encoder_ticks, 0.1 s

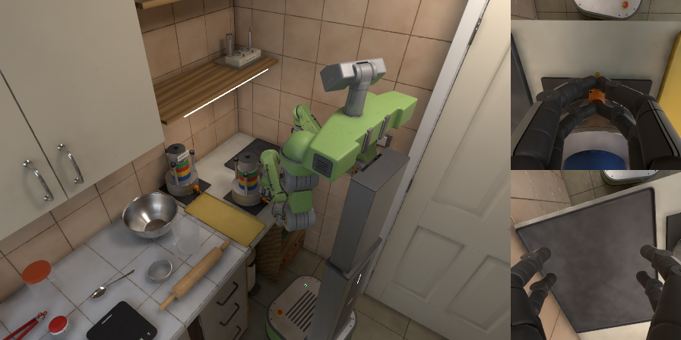R joints 15 -28 88 56 112 156 12, 441 -295 191, 0 0 -100, 8 100 0, 105, tips 19 -61 146, 18 61 146, -18 61 147, -18 -61 147. L joints -34 -16 49 76 126 139 79, 398 -11 76, 3 0 -100, -15 99 0, 0, tips 18 6 147, 18 -6 147, -18 -6 144, -18 8 144. Torso joints 846. Base. Camera -390 875 1221, 54 -55 -63, -71 -71 0
2216,1735,3047,2681,3326,3828,2186,105,19,-61,146,18,61,146,-18,61,147,-18,-61,147,1667,1872,2603,2913,3485,3625,2948,0,18,6,147,18,-6,147,-18,-6,144,-18,8,144,846,0,0,2048

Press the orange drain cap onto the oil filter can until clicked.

2216,1742,3048,2672,3324,3830,2185,106,18,-61,146,18,61,147,-18,61,147,-18,-62,147,1673,1885,2579,2900,3505,3608,2955,0,18,2,144,18,0,145,-18,-2,145,-18,3,145,844,0,0,2048
